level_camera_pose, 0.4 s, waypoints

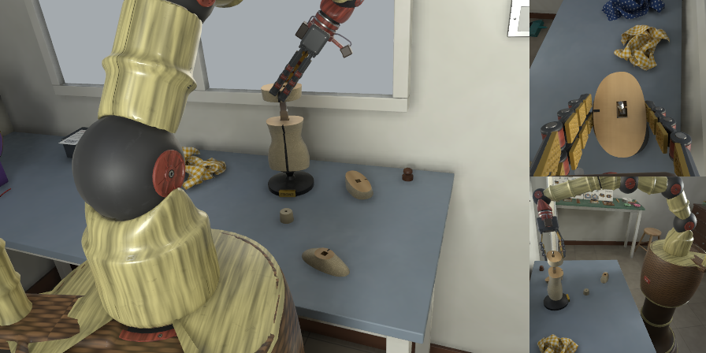R 3 397 1195, -61 79 7, 19 7 98, 67. Base. Camera 692, -5 48 88, 99 11 0
R501599549439579507519507598067 B500500500

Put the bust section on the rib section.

R501613549439579507520507598046
